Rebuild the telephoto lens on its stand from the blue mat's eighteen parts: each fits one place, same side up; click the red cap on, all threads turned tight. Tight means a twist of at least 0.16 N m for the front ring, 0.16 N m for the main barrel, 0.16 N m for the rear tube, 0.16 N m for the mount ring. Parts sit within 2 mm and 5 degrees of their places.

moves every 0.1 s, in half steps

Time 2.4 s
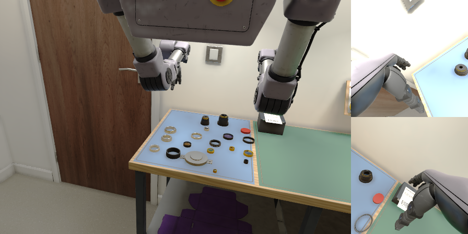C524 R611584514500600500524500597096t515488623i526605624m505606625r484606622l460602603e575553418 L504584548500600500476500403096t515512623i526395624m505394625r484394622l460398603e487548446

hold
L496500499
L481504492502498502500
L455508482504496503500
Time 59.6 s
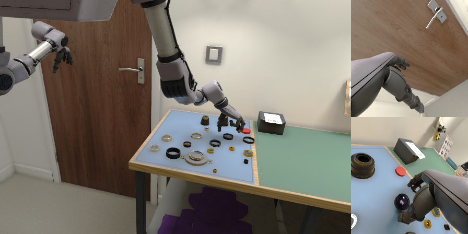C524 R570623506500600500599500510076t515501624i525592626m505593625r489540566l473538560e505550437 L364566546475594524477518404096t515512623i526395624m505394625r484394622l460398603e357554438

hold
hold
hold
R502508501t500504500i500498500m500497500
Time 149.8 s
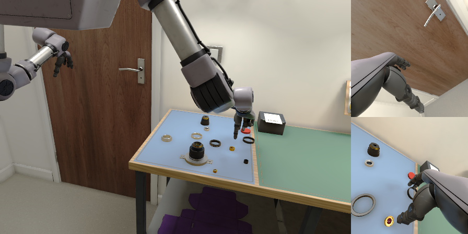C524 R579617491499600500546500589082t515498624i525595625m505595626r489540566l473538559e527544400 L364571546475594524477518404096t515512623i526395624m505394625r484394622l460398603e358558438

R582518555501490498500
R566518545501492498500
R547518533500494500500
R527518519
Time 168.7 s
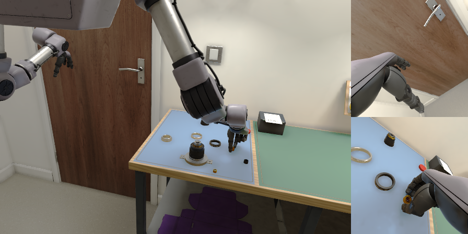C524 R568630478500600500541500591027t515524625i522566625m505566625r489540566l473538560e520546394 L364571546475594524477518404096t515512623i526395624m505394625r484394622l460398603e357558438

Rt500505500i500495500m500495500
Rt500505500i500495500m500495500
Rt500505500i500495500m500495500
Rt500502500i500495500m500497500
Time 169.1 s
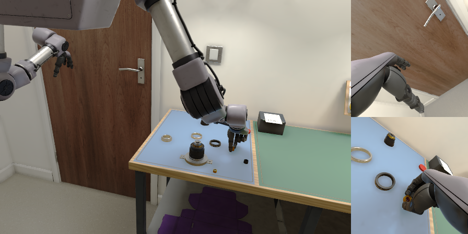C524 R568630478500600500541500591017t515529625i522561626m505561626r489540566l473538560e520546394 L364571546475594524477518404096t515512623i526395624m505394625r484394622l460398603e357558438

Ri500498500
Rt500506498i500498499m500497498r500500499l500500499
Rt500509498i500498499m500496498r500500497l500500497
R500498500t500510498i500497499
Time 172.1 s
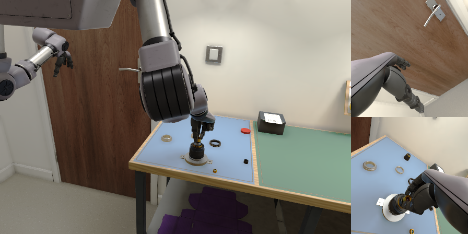C524 R527609457500600500545500589016t515530625i522560625m505561626r488542558l472539553e498534360 L364571546475594524477518404096t515512623i526395624m505394625r484394622l460398603e357558438

R500506500501526498500
R502506501501530498500
R500506500500528500500
R500504500500518500500
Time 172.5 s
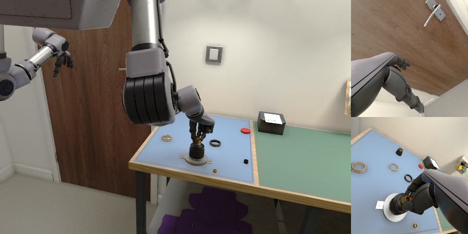C524 R527610457501600501563499578016t515530625i522560625m505560625r488542558l472539553e490538362 L364571546475594524477518404096t515512623i526395624m505394625r484394622l460398603e357558438

hold
R500502500
hold
hold
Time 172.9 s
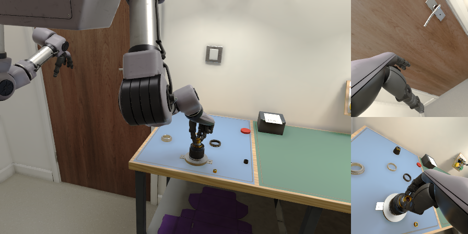C524 R527610457501600501565499576016t515529625i522560625m505560625r488542558l472539553e489539363 L364571546475594524477518404096t515512623i526395624m505394625r484394622l460398603e357558438

R500502500500500500500t500504499i500498499m500498499
R500502500500502500500t500501500i500501500m500500501
Rt500499500m500501500
Ri500501500
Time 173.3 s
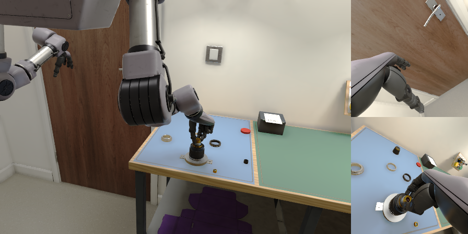C524 R528610457501600501566499575018t515528625i522561625m505560625r488542558l472539553e488539363 L364571546475594524477518404096t515512623i526395624m505394625r484394622l460398603e357558438

R499500497i500501500m500502500
R498496499t500499500i500502500m500502500
R500490500t500495499i500505500m500506500
R506482500t500493499i501509500m500509500r500499504l500499503
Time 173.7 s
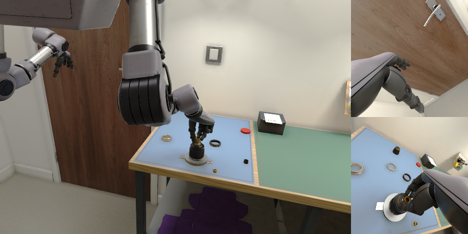C524 R527609457501600501566499575022t515526625i522563625m505563625r488542558l472539553e488539363 L364571546475594524477518404096t515512623i526395624m505394625r484394622l460398603e357558438

R526484499500502500500t500491500i501511500m500511501r500499505l500499504
R552492499t500492500i501511500m500510500r500499505l500499504
R579508496500502500500t500496500r500499504l500499503
R596522494499504502500m500503500l500499502
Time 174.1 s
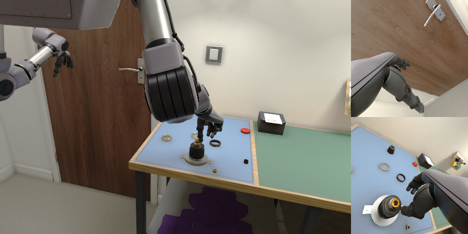C524 R538608456501600501567499575044t515517624i523576625m505576625r489540564l473538558e505534362 L364571546475594524477518404096t515512623i526395624m505394625r484394622l460398603e357558438

R607532496l500500502
R612534498500504500500r500500501l500500501
R611534495501504498500
R607532494501504498500
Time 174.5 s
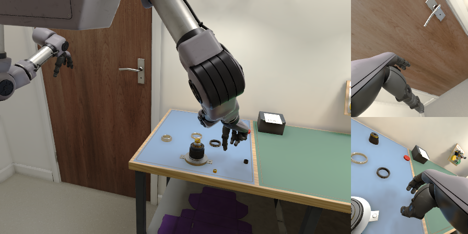C524 R562615455500600500569500573045t515517624i523577625m505577625r489540566l473538559e524528368 L364571546475594524477518404096t515512623i526395624m505394625r484394622l460398603e357558438

R585528496
R563526498
R537524499498502499500
R518520498
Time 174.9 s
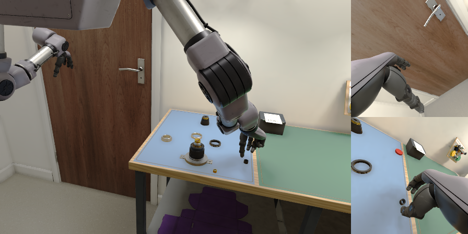C524 R577621454499600500570500572045t515517624i523577625m505577625r489540566l473538559e528530375 L364571546475594524477518404096t515512623i526395624m505394625r484394622l460398603e357558438

R506514500
R502508501501500498500
hold
hold
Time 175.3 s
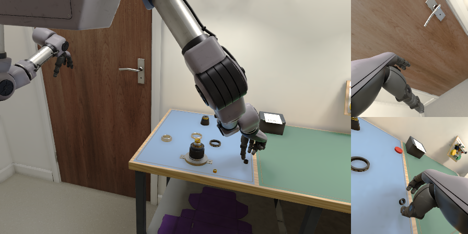C524 R578623454500600500570500571045t515517624i523577625m505577625r489540566l473538559e527532376 L364571546475594524477518404096t515512623i526395624m505394625r484394622l460398603e357558438

hold
R497508501t500503500i500496500m500496500
R497516501t500505500i500495500m500495500
R499522502i500495500m500495500
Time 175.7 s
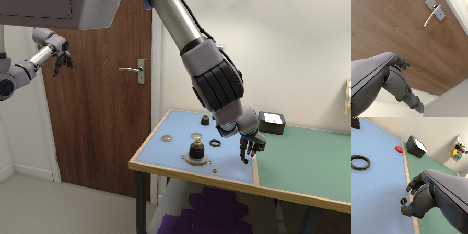C524 R578625454500600500570500572038t515520624i523573625m505573625r489540566l473538559e526534377 L364571546475594524477518404096t515512623i526395624m505394625r484394622l460398603e357558438

R499524502t500504500i500495500m500495500
R499520502t500504500i500495500m500495500
R500516500i500495500m500495500
R501510498t500504500i500495500m500495500
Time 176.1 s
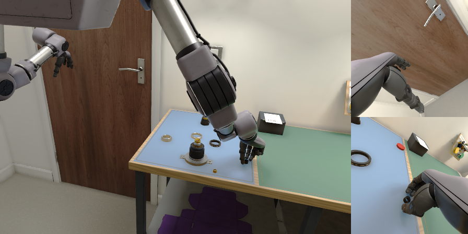C524 R578630454500600500570500571028t515524624i522567625m505567625r489540566l473538559e523538379 L364571546475594524477518404096t515512623i526395624m505394625r484394622l460398603e358558438

R500504500t500504500i500495500m500495500
R500502500t500504500i500495500m500495500
Rt500504500i500495500m500495500
Rt500504500i499495500m500495500
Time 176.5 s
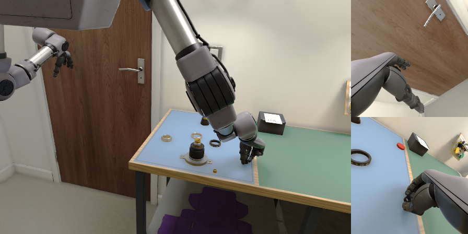C524 R578630454500600500570500572017t515529624i522561625m505560626r489540566l473538559e523538380 L364571546475594524477518404096t515512623i526395624m505394625r484394622l460398603e357558438

Rt500504500i499495500m500495500
Rt500504500i499494500m500494500
Rt500499500i499494500m500499500
Rt500504499i500498499m500498499
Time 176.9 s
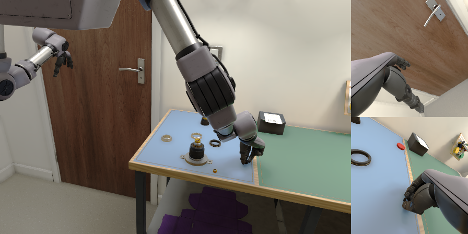C524 R578630455500600500570500572013t515529625i521556626m505557626r489540566l473538559e522538380 L364571546475594524477518404096t515512623i526395624m505394625r484394622l460398603e357558438

Rt501508498m500498498r500500497l500500498
R500500500t500507499
R500492500r500500497l500500497
R497482501t500504499i500498499r500501498
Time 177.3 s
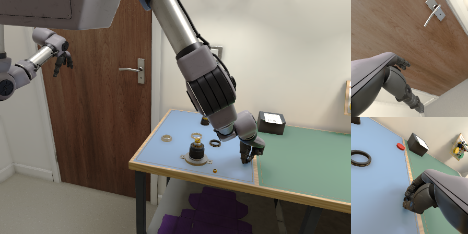C524 R578629454500600500570500571012t515531625i521558625m505558626r489540563l473538557e523538379 L364571546475594524477518404096t515512623i526395624m505394625r484394622l460398603e357558438

R485470501500496500500r500501498l500501498
R467460502500492500500
R444458502500486500500
R422456502500484500500t501505499r500500499l500500499
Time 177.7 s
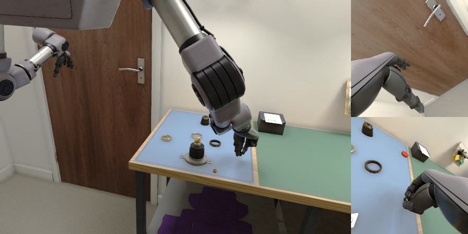C524 R568620455501600500564499577012t515530624i521557625m505558625r489541561l473538555e525532373 L364571546475594524477518404096t515512623i526395624m505394625r484394622l460398603e357558438

R407456503500482500500t501506499i500497500m500497499
R393452504500478500500r500501498
R390450503500478500500t500506498i500497499l500501499
R393450504500478500500
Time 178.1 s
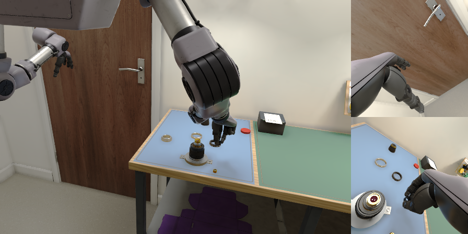C524 R545609456502600500552499585012t515531624i521557626m505558626r488542559l473539554e519527363 L364571546475594524477518404096t515512623i526395624m505394625r484394622l460398603e357558438

R409460504499482502500
R419466503499484502500
R439480502500488500500
R459492501500492500500
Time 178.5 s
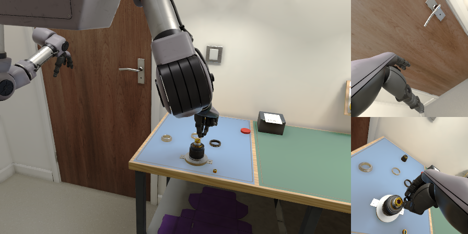C524 R530603456502600500543499590011t515531624i521557625m505558626r488542559l472539554e507529358 L364571546475594524477518404096t515512623i526395624m505394625r484394622l460398603e357558438

R476504501
R491512501501498503500
R497510501
R500506500
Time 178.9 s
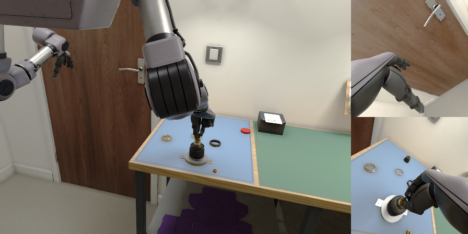C524 R527605457501600501541499591011t515531624i521557625m505558626r488542559l472539554e502532358 L364571546475594524477518404096t515512623i526395624m505394625r484394622l460398603e358558438

hold
hold
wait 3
R500502500500500496500
R498504499499500491500
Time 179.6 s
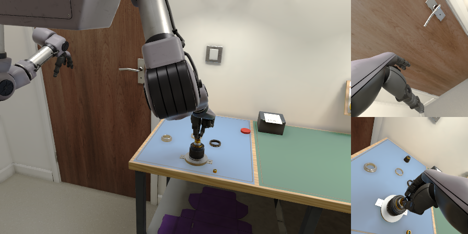C524 R528605457503600501541498591011t515531624i521557625m505558626r488542559l472539554e500532358 L364571546475594524477518404096t515512623i526395624m505394625r484394622l460398603e357558438

R496506499498506493500
R498508499501512498500
R502508501500518500500
R502506501500524500500
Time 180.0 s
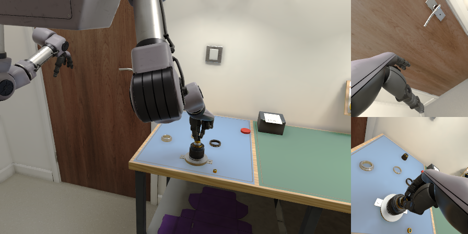C524 R527607456505600500549498587011t515531624i521557625m505558626r488542559l472539554e494536360 L364571546475594524477518404096t515512623i526395624m505394625r484394622l460398603e357558438

R499506502500530500500
R501506503501530498500
R502502501501518498500
hold
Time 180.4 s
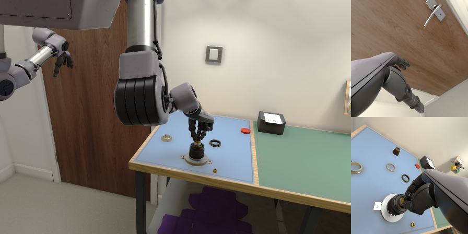C524 R528608457506600499565497576011t515531624i521557625m505558626r488542559l472539554e486540363 L364571546475594524477518404096t515512623i526395624m505394625r484394622l460398603e357558438

R500500500
hold
hold
hold
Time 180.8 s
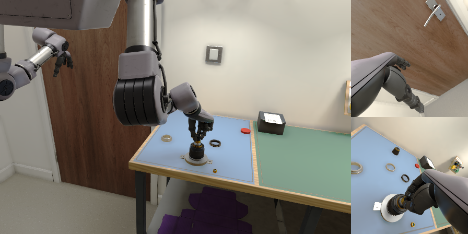C524 R528608457506600499565497576011t515531624i521557625m505558626r488542559l472539554e486540363 L364571546475594524477518404096t515512623i526395624m505394625r484394622l460398603e357558438

Rt500504499i500498499
R500500500500502500500t500501500i500499500m500499500
Rt500499500i500501500m500501500
R500500500500502500500
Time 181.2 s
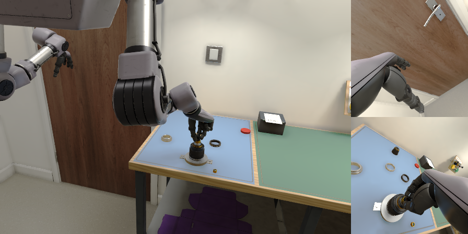C524 R528608457506600499565497576013t515530624i521558626m505558626r488542559l472539554e486540363 L364571546475594524477518404096t515512623i526395624m505394625r484394622l460398603e357558438

Rt500499500i500501500m500501500
R500496500i500501500m500501500
R500488500t500497500i500503500m500503500
R501476498499500502500t500494500i501508500m500508500r500499502l500499502
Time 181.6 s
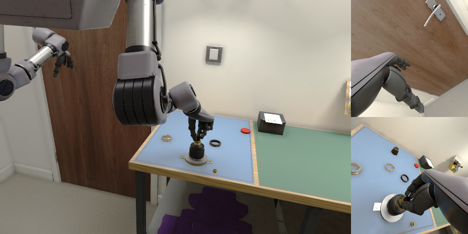C524 R528607457506600499566497575016t515529624i522560625m505560626r488542559l472539554e486540363 L364571546475594524477518404096t515512623i526395624m505394625r484394622l460398603e357558438

R503462499502500507500t500495500i501508500m500508500r500499504l500499504
R504456501502500511500t500498500r500499505l500499504
R502466501t500501500m500502499r500499504l500499503
R500482500i500501500
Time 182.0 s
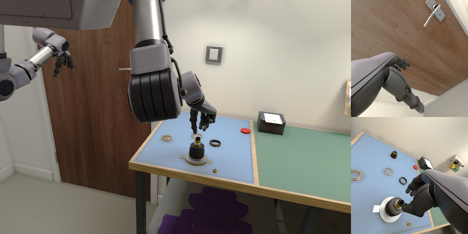C524 R528599457500600500566500575028t515524624i522567625m505568626r489540564l473538558e494536360 L364571546475594524477518404096t515512623i526395624m505394625r484394622l460398603e357558438

R498492499r500500502l500500501
Rr500500501l500500501
hold
hold
B496500500
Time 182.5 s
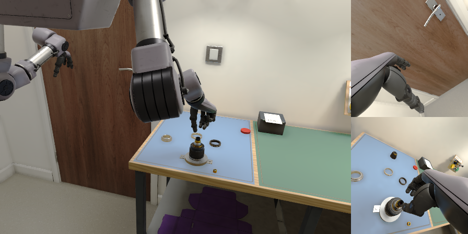C524 R528598457500600500566500575028t515525624i522568625m505568625r489540566l473538559e494535359 L364571546475594524477518404096t515512623i526395624m505394625r484394622l460398603e357558438

B484500501
B472499502
B467499502
B475499501
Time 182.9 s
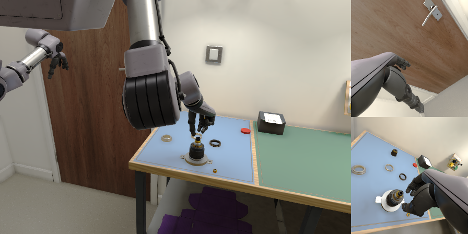C524 R525598447500600500566500575028t515525624i522568625m505568625r489540566l473538559e492535350 L361571536475594523478518404096t515512623i526395624m505394625r484394622l460398603e355558428

hold
hold
hold
hold
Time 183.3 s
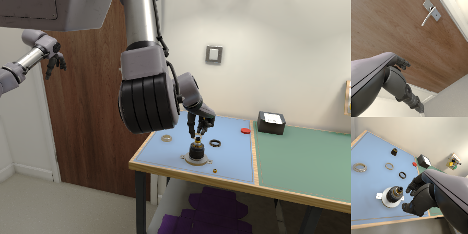C524 R525598445500600500566500576028t515525624i522568625m505568625r489540566l473538559e492535347 L361571534475594524478518404096t515512623i526395624m505394625r484394622l460398603e355558425

hold
hold
R508508497t500498500i500503500m500503500
R516518493t500494500i501506500m500506500
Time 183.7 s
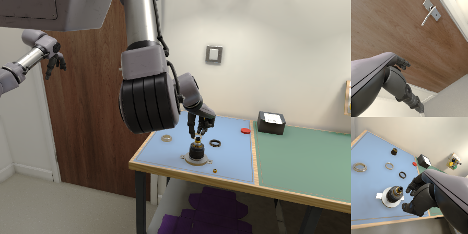C524 R525598445500600500565500576028t515525624i522568625m505569625r489540566l473538559e493535347 L361571534475594523478518404096t515512623i526395624m505394625r484394622l460398603e355558425

R530536488500502500500t500494500i501506500m500506500
R543552483500504500500
R558566478500506500500
R563572475500506500500
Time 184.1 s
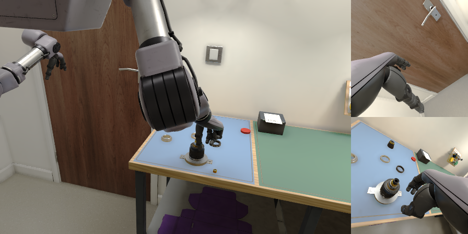C524 R535609441500600500567500574040t515519624i523574625m505574625r489540566l473538559e502532348 L361571533475594523478518404096t515512623i526395624m505394625r484394622l460398603e355558425

R554566478500504500500
R539552483501504498500
R523538490
R510524495
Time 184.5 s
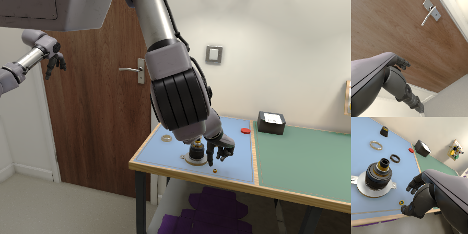C524 R544621437500600500569500572040t515519624i523574625m505574625r489540566l473538559e505534351 L361571533475594523478518404096t515512623i526395624m505394625r484394622l460398603e355558425

R504514500
hold
R498502499
hold
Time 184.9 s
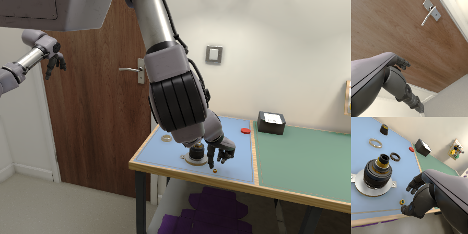C524 R544623437501600500570500572040t515519624i523574625m505574625r489540566l473538559e504535352 L361571533475594523478518404096t515512623i526395624m505394625r484394622l460398603e355558425

hold
hold
R500508500t500503500i500498500m500499500
R497516501t500506500i500495500m500496500
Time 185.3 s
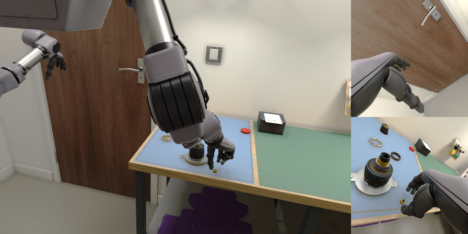C524 R544625437501600500570500572038t515521624i523573625m505574625r489540566l473538559e504536352 L361571533475594523478518404096t515512623i526395624m505394625r484394622l460398603e355558425

R497520501
R500522500t500504500i500495500m500496500
R500522500t500504500i500495500m500496500
R498518499i500495500m500496500
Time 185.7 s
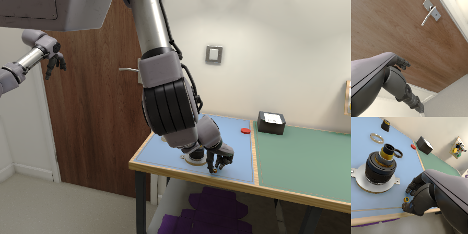C524 R544629437501600500570500572026t515527624i522567625m505568625r489540566l473538559e501539355 L361571533475594523478518404096t515512623i526395624m505394625r484394622l460398603e355558425

R499510502t500504500i500495500m500496500
Rt500504500i500495500m500496500
R500502500t500504500i500495500m500496500
Rt500504500i499495500m500496500
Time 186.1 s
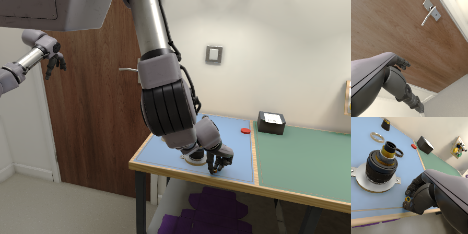C524 R544630437501600500570500572017t515530624i522561625m505563625r489540566l473538559e500540355 L361571533475594523478518404096t515512623i526395624m505394625r484394622l460398603e355558425

Rt500504500i499495500m500496500
Rt500505500i499494500m500496500
Rt500506500i499494500m500496501
Rt500507499i499494499m500495500
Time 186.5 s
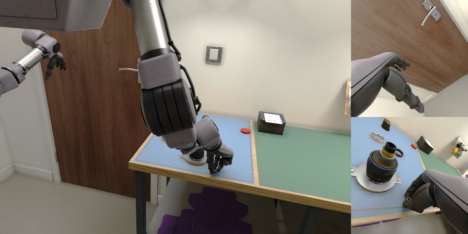C524 R544630437500600500570500572009t515532625i521554626m505559626r489540566l473538559e500539355 L361571533475594523478518404096t515512623i526395624m505394625r484394622l460398603e355558425

Rt500508499m500495500
Ri500498500
R502500501t501507498i500499500m500498499
R500494500t501509497i500498499m500498498r500500497l500500498
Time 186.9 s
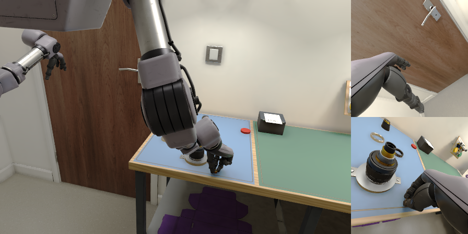C524 R544630437501600500570500572004t515535625i521551625m505558626r489540566l473538559e500539355 L361571533475594523478518404096t515512623i526395624m505394625r484394622l460398603e355558425

R500484500t500509498i500497499m500495498
R501466498500492500500t500507498i500497499r500500497l500500497
R500446500500482500500t500505499r500500497
R497428507500474500500m500495498r500501498l500501498
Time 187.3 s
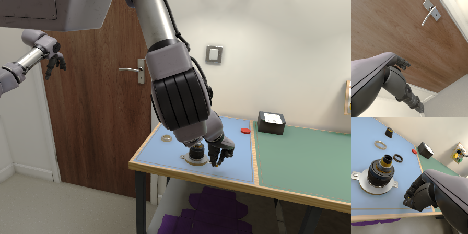C524 R544621437501600500563500578003t515536625i521550625m505558626r489540561l473538556e506534351 L361571533475594523478518404096t515512623i526395624m505394625r484394622l460398603e355558425

R486418518500470500500
R465422540500464500500i500499500m500494497
R449434560499462502500t500507498r500500499l500500499
R444450566499464502500t500506499
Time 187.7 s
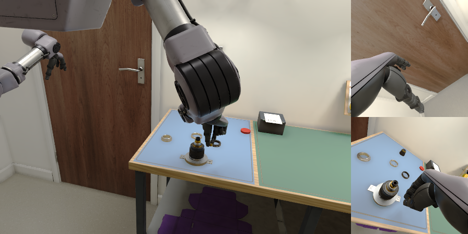C524 R535605447501600500539500592003t515536625i521550625m505557626r488541560l473538555e516525349 L361571533475594523478518404096t515512623i526395624m505394625r484394622l460398603e355558425

R451464560500470500500t500507498
R461482545500478500500
R470494533500484500500
R484504519500492500500r500501499
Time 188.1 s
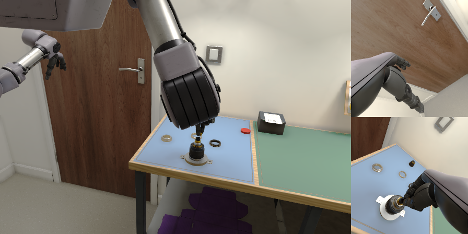C524 R528601456501600500525500597003t515536625i521550625m505557626r488541560l473538554e510534354 L361571533475594524478518404096t515512623i526395624m505394625r484394622l460398603e355558425

R495510507l500501499
R500510500
R502506501
hold
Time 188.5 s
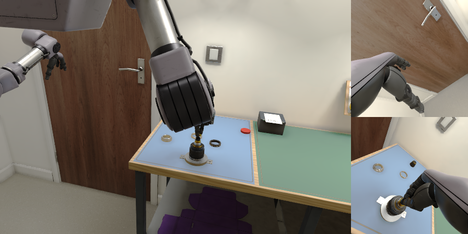C524 R527603457501600500525500597003t515536625i521550625m505557626r488542559l472539554e507536355 L361571533475594523478518404096t515512623i526395624m505394625r484394622l460398603e355558425

R500500500
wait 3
R500494500
R500488500
R500476500
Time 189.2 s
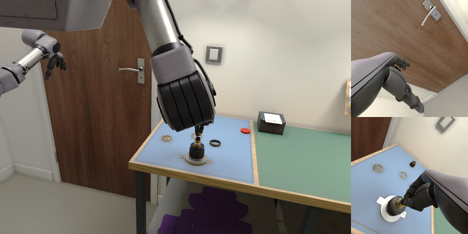C524 R527602457501600500525500597003t515536625i521550625m505557626r488542559l472539554e508536355 L361571533475594523478518404096t515512623i526395624m505394625r484394622l460398603e355558425

R500470500
R501474498
R500482500
R500490500t499507498m500494497
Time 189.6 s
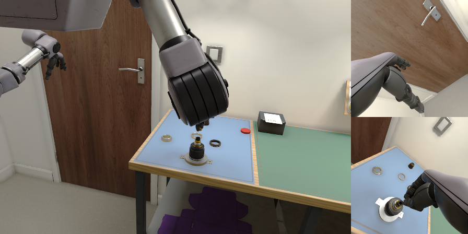C524 R527596456501600500525500597003t515536625i521550625m505557626r488542559l472539554e513532353 L361571533475594523478518404096t515512623i526395624m505394625r484394622l460398603e355558425

R500494500
hold
hold
hold
